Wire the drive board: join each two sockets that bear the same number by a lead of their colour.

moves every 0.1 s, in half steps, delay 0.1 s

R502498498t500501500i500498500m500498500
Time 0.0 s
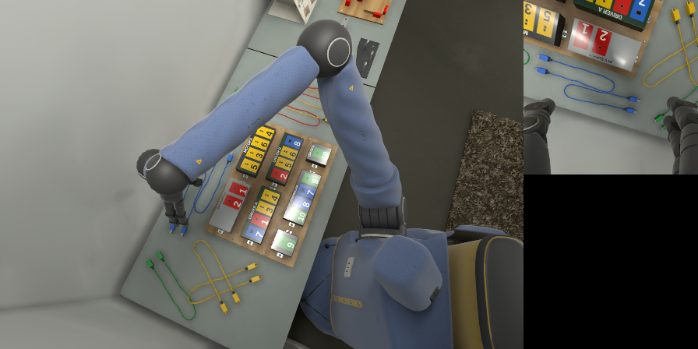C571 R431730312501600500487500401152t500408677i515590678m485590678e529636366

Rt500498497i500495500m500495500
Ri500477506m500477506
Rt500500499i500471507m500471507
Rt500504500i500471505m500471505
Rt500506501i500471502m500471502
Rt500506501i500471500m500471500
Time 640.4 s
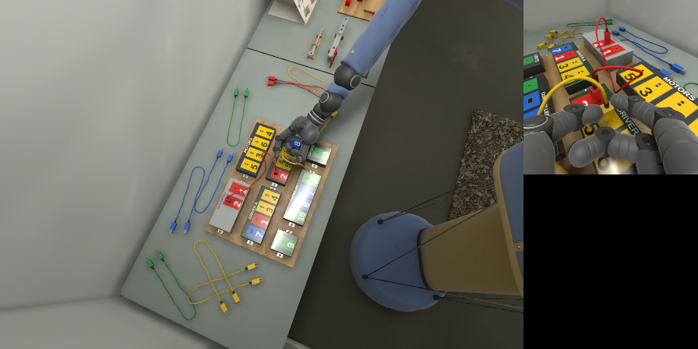C571 R507768357438559448442511581000t500478665i515508675m485474618e619649465

R502502498
R502502498
hold
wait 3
R502500500500502500500
R502502500
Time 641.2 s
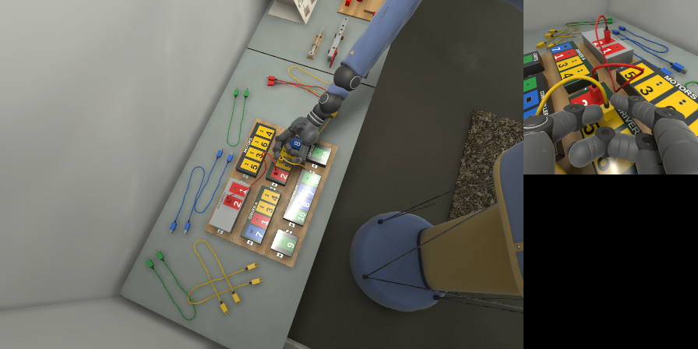C571 R507769357438559448442511581000t500478665i515508675m485474618e619650465

hold
R504500497
hold
hold
hold
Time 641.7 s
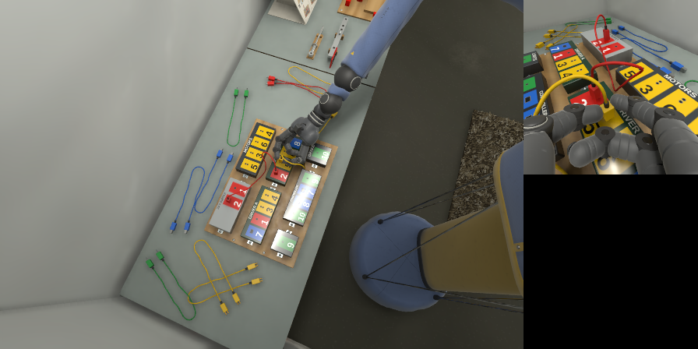C571 R507769357438559448443511581000t500479665i515508675m485474618e619650465

R502496498
R502494498
R502492498e496494501
R502492498
hold
hold
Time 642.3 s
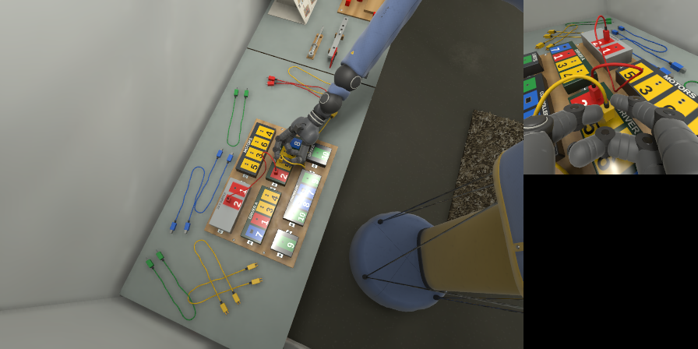C571 R507769357438559449443511581000t500479665i515508675m485474618e618649465

R503496495498500500500
R503496493498502500500
R501498494
R499500496
R500500498
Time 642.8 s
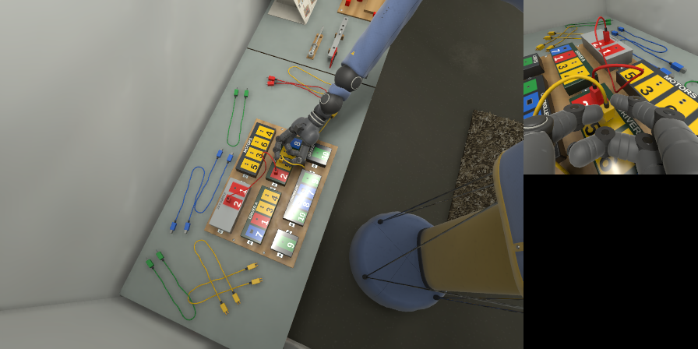C571 R507769357437559449444511582000t500479665i515508675m485474618e618649465

R502500498
R502502498
hold
hold
hold
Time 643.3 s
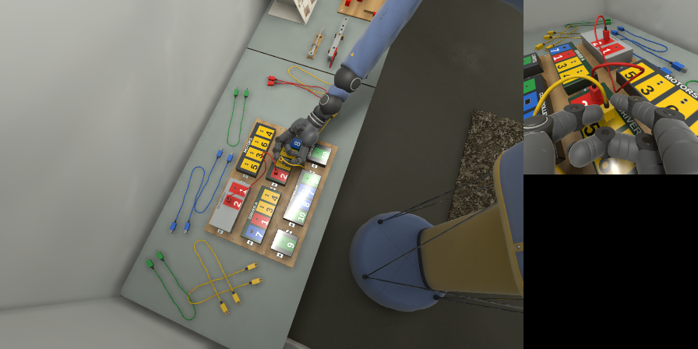C571 R507770357437559448443511582000t500479665i515508675m485474618e618650465

R502496498
R502490498
R502486498
R504484499
R505488503
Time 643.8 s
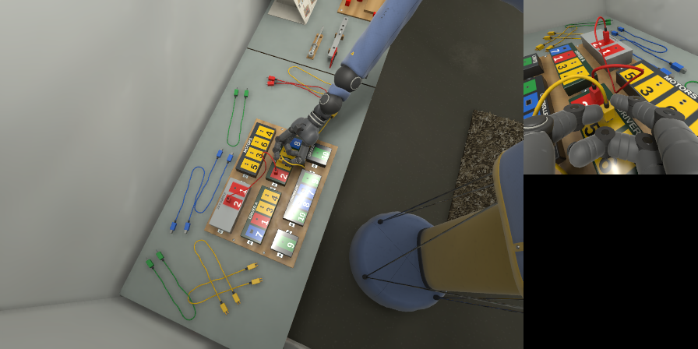C571 R507768357437559449444511582000t500479665i515508675m485474618e619649465

R506494507
R505500505
R504502501
hold
hold
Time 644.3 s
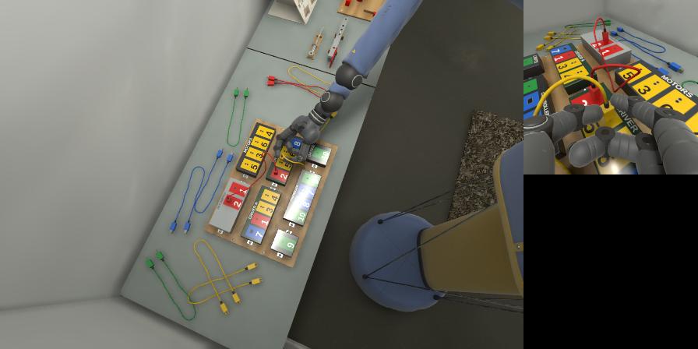C571 R507768358437559449443511582000t500479665i515508675m485474618e620649466

R502498498
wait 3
R501500496498502500500
R501502496
R502502498500502498500
hold
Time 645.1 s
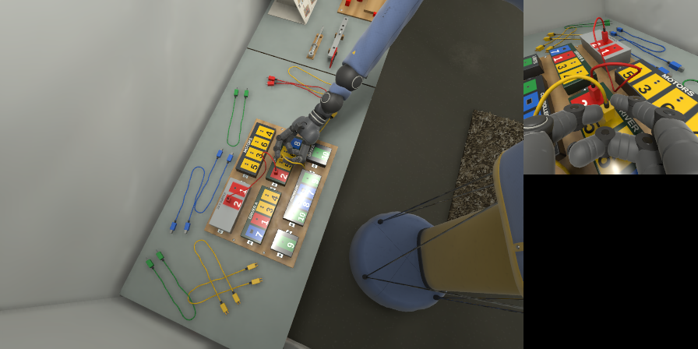C571 R507769358437558448444512582000t500479665i515508675m485474618e620649465

hold
hold
R502498498
R502500498
hold
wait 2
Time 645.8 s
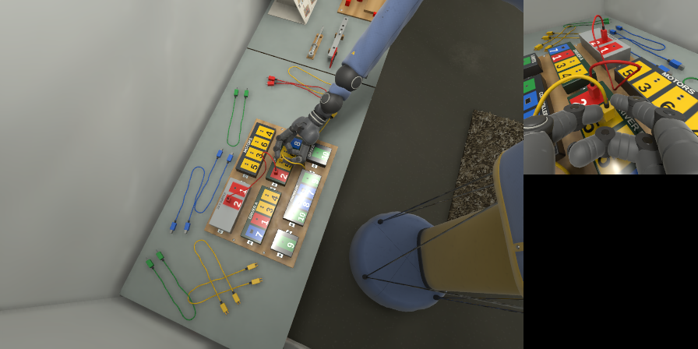C571 R507769358437559449445513582000t500479665i515508675m485474618e619650465

R502498498
R502500498
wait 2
R501500496
R501498494
hold
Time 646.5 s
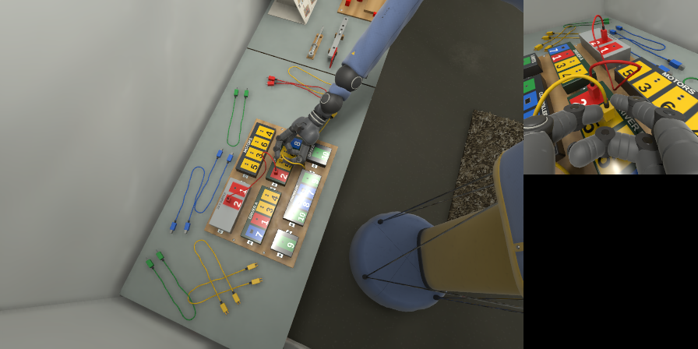C571 R507769358437559449445513582000t500479665i515508675m485474618e619650465

hold
hold
R501498496
hold
hold
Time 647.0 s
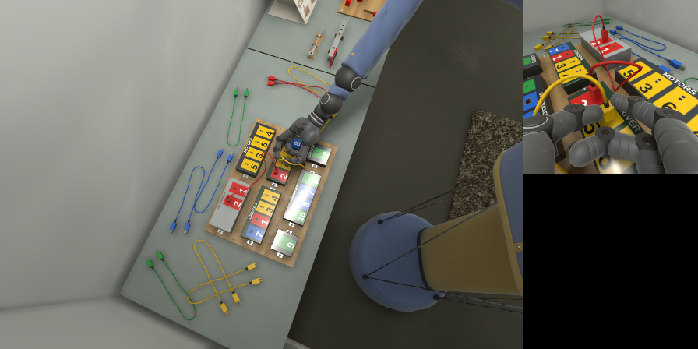C571 R507769357437559449445513582000t500479665i515508675m485474618e619650465

hold
R501498496
hold
R501498496
hold
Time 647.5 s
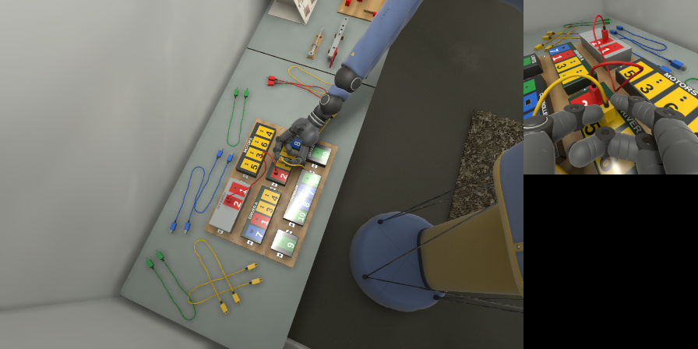C571 R507770357437559449445513582000t500479665i515508675m485474618e619650465

hold
hold
hold
R501498496
hold
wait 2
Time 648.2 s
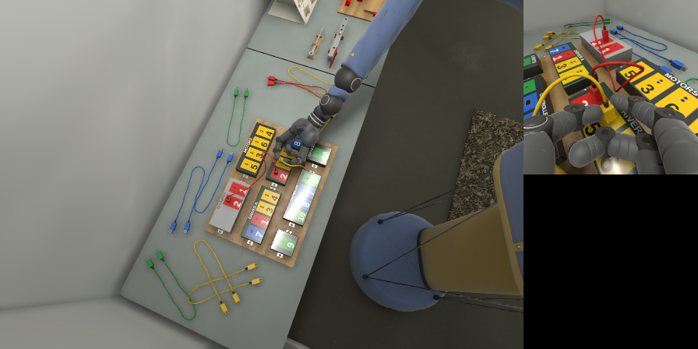C571 R507770357437559449445513582000t500479665i515508675m485474618e619650465

hold
R501498496
hold
hold
hold
R502492498
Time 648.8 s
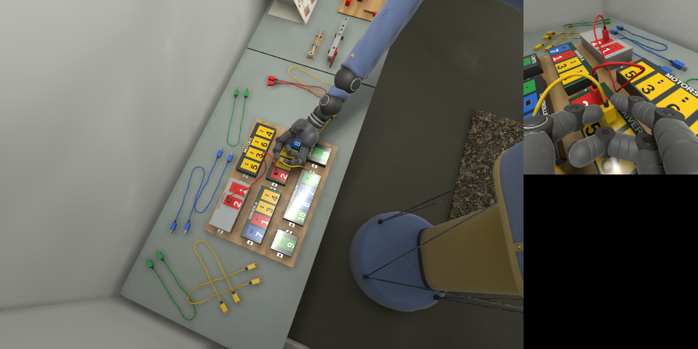C571 R507770356437559449445513582000t500479665i515508675m485474618e618651465

R502488498498500502500
R502490500489500504500
R504496501479498508500e508508500
R505498503475498509500
R503496504475498509500
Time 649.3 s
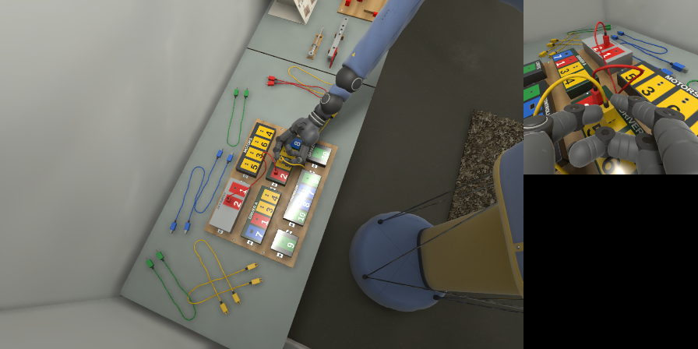C571 R507769357436553445444517581000t500479665i515508675m485474618e620651465

R504498501483498506500
R504498499493500504500
hold
hold
hold
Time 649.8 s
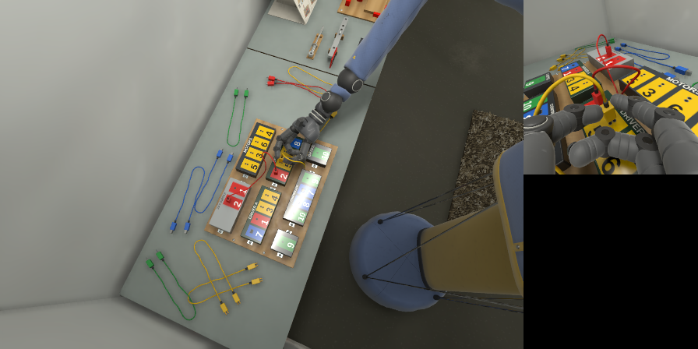C571 R507768357435544438443525578000t500479665i515508675m485474618e621654465

R501498496506500499500
R499498494512498498500
R499496494510498498500
hold
R502496498502500498500
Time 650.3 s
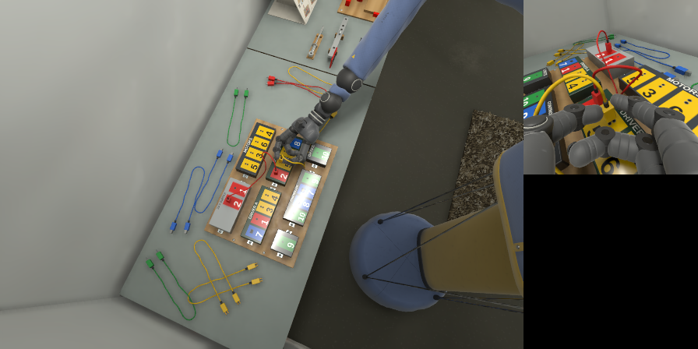C571 R507768357436548440442521579000t500479665i515508675m485474618e620653465

hold
R502496498
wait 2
R502498498
hold
R502500498
hold
